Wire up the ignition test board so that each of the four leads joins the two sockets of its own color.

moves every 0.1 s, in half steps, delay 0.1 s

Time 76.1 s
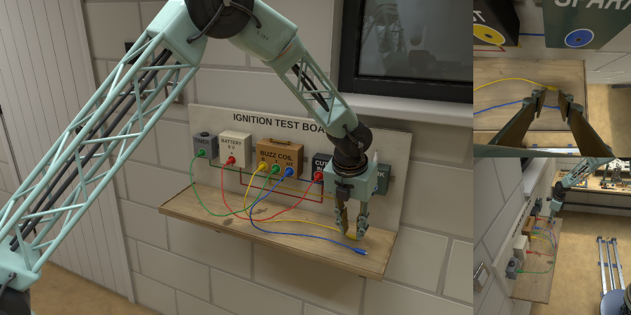C523 R577662492517596521575501434035e485502433

R500502506496554506500
R499500509497556508500
R499502509497558508500
R498500507497558508500
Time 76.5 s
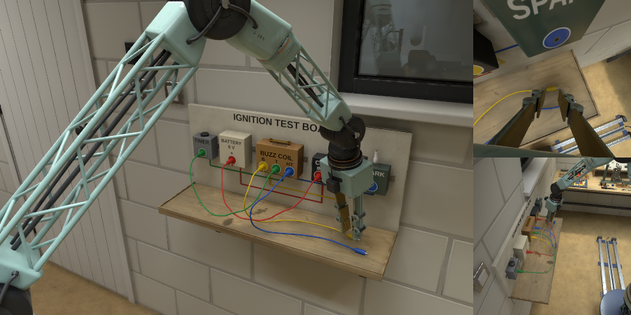C523 R577663494518598511543503410035e485504438

R499500509498558507500
R498500507499560509500
R500502506501560508500
R498502507501560508500
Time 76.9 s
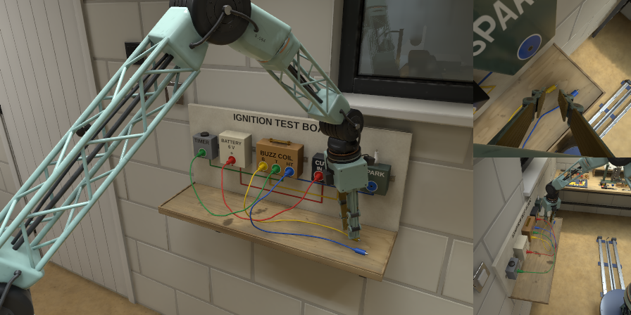C523 R577663495515599504501504400035e485507442

R497502508503558507488
R497500508503558507500
R498500507502554506500
R500502506504546505500
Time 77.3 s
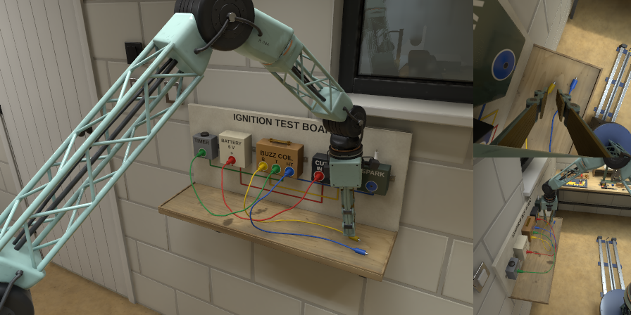C523 R576663497511599500461504408023e487509444

R500500504503532503500
R501500502503518501500
R499500503
R500500500500502500500
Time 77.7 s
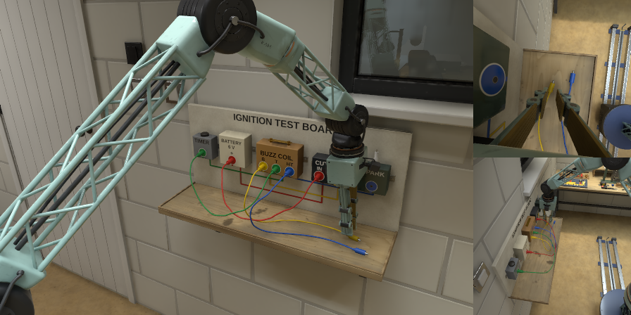C523 R576663497510600500446505416023e487510445

hold
R500500500
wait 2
R503504501504510499500
R505508502507520495500
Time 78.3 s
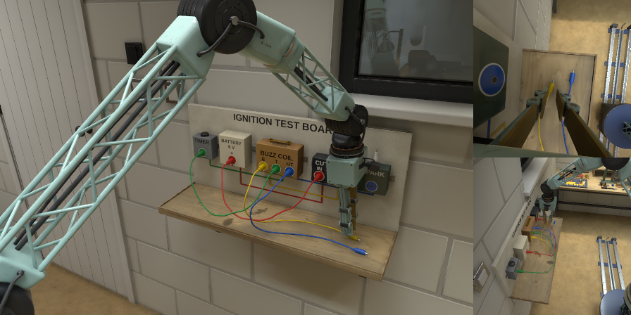C523 R576663497510600500446505416023e487510445

R505514502508524493500
R505516502508522493500
R506520504506514493500
R505524502
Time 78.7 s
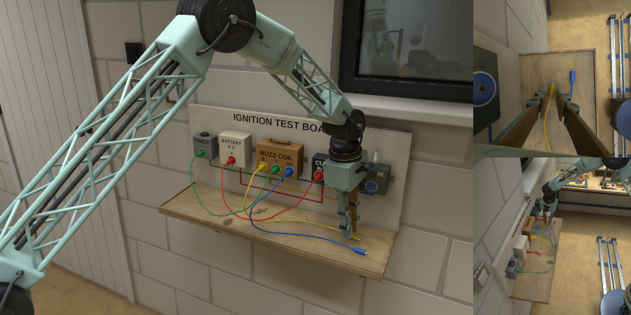C523 R578666498514599503433512427023e487510444

R503520501
R502510499
R502504499500500500500
R501504502500500500477
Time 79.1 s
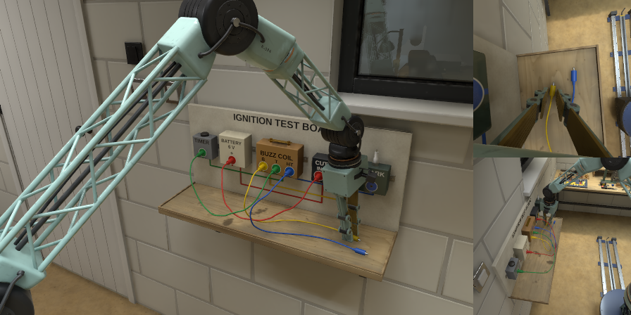C523 R578669498515599504433513427023e488511445

hold
hold
hold
hold
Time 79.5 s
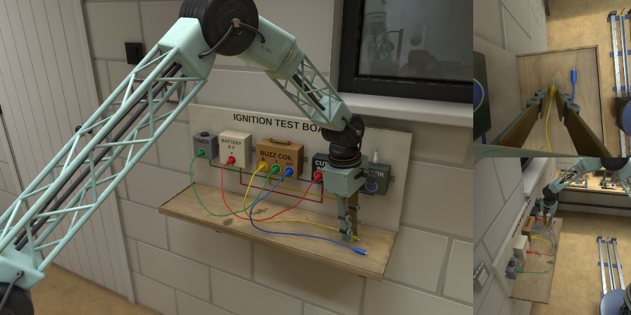C523 R578669498515599503433513427023e488511445

hold
hold
hold
hold
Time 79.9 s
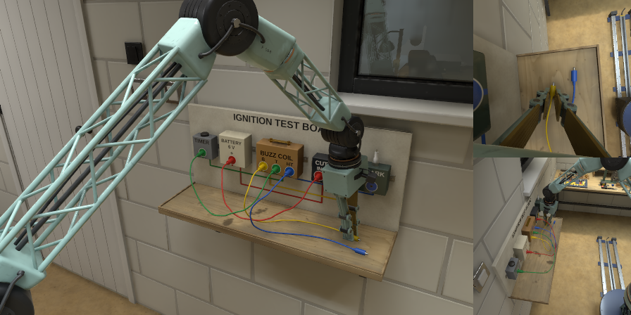C523 R578669498515599504433513427013e488511445

hold
R495474498500498500500
R490450497500494500500
R485434499498474501500
R482444505495454504500
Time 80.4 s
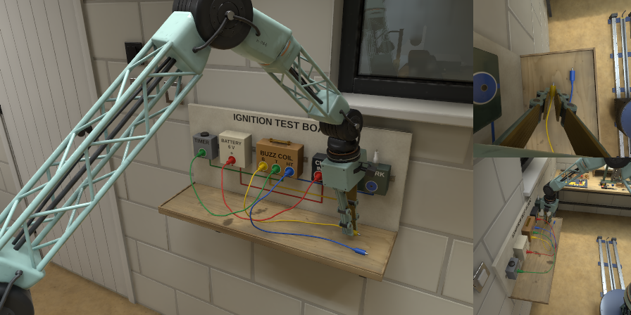C523 R576661498516599505439514422013e484506442

R479454508495442504500
R479458508495440504500
R481464507497440503500
R481464505495440504500
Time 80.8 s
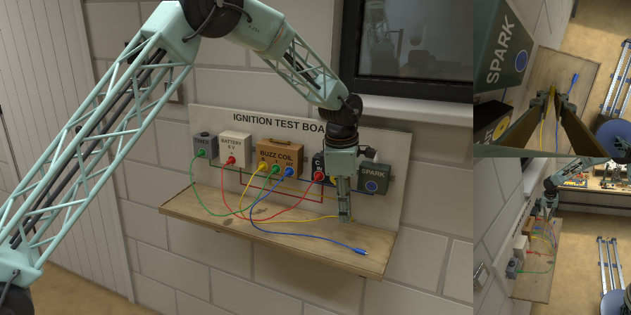C523 R572652500511599507476509403013e481502440

R481464505494438502500
R481464507496438501500
R481462505496438501500
R481464505496440500500
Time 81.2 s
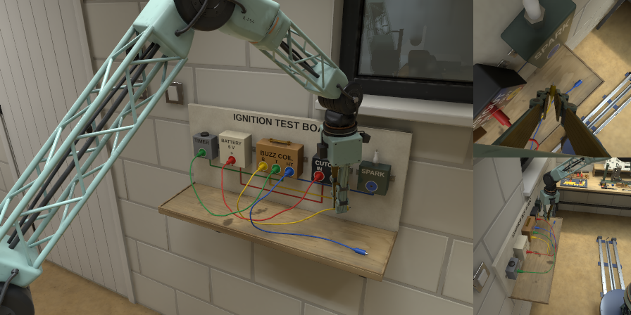C523 R569645501508599508515507401013e478499439

R481464507496440500500
R481464507496438500500
R481462507496438500500
R481464507497440497500
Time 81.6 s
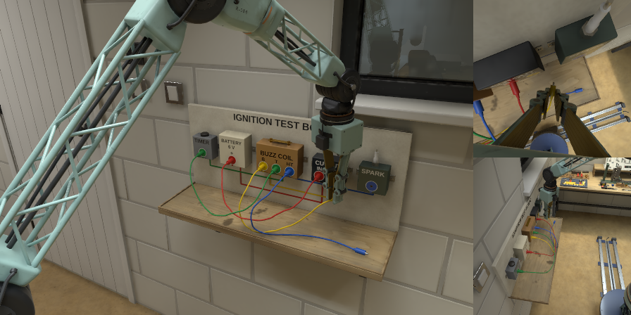C523 R564636502505600508561503421013e474495438

R484466508497442497500
R487468511497446499500
R499478524498464501500
R510490532498482501500
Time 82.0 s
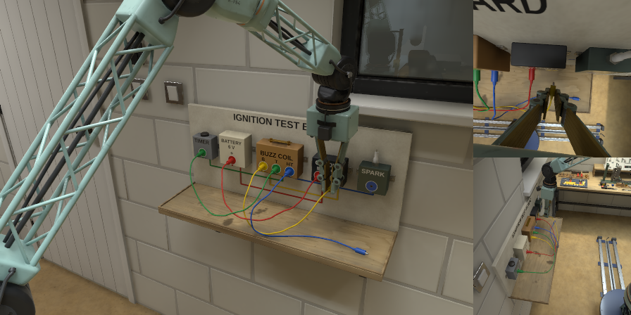C523 R562629505504600508585500448013e471493438

R512500525
R506502510
hold
hold
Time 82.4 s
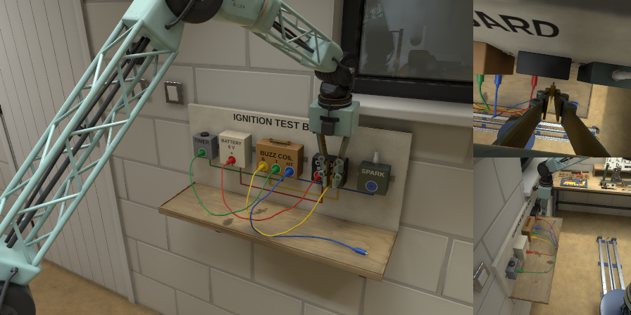C523 R563629509504600507587500450013e473496440

hold
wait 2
R501502497
hold
hold
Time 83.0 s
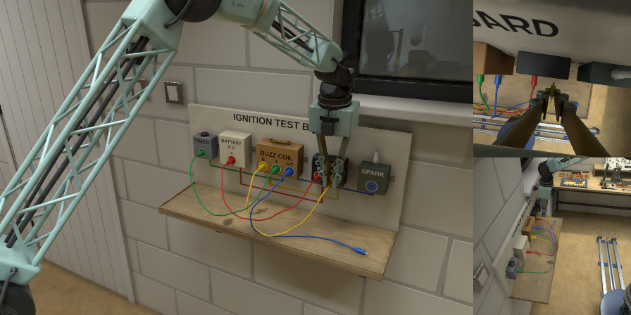C523 R563630508504600507587500450013e473496440

hold
R503498507
R504498516501498497500
R506500517
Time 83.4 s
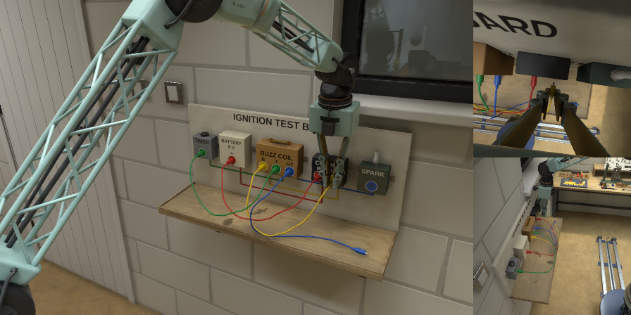C523 R564630510504600508587500450013e473496441

R505500513
R506498510
R506498510502500499500
R507500512504500499500
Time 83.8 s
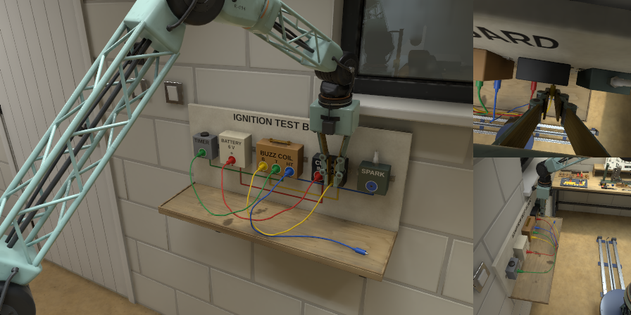C523 R565630512505600508587500451013e474497442

R507500512
R508498516
R509498518
hold
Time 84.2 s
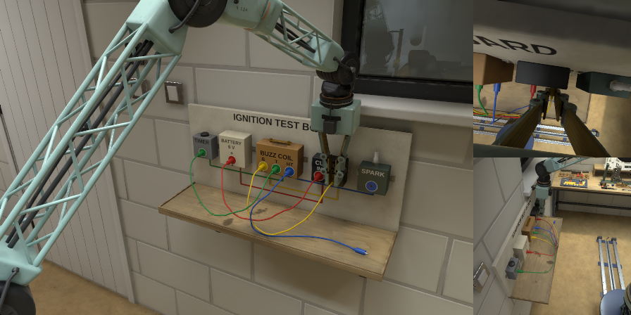C523 R566630513504600507587500450013e475499443

hold
R506500510
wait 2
R501500504502500499500
R499500498
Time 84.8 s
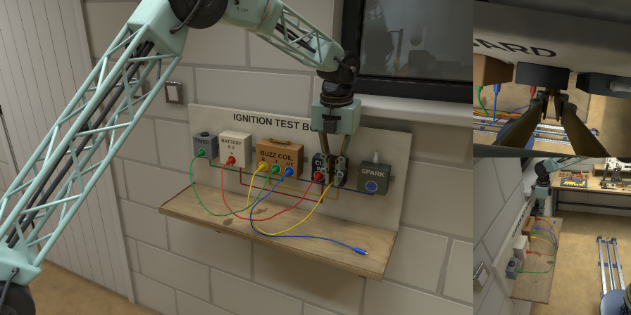C523 R566630513504600507587500450013e475499443

R497500497500500500500
hold
hold
R500500500500500500500
